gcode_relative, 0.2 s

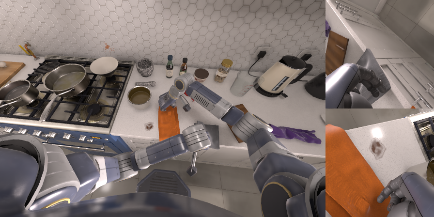R 497 8 486, 30 -20 -93, -32 90 -29, 23, tips 15 20 124, 15 73 125, 6 44 74, -10 41 66, -21 39 59. L 299 -111 516, 37 35 -86, -2 93 37, 35, tips 15 -22 124, 24 -72 126, 6 -72 125, -10 -40 66, -21 -39 59. Base. Head 6 57. Camera 103 6 1095, 54 5 -84, 10 -100 0

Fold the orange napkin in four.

T1 G91 G1 X-1.8 Y3.0 Z-6.1 A-2.0 B-0.5 C0.4 S24.7
T2 G91 G1 X0.0 Y0.0 Z0.0 A0.0 B0.0 C0.0 S35.2
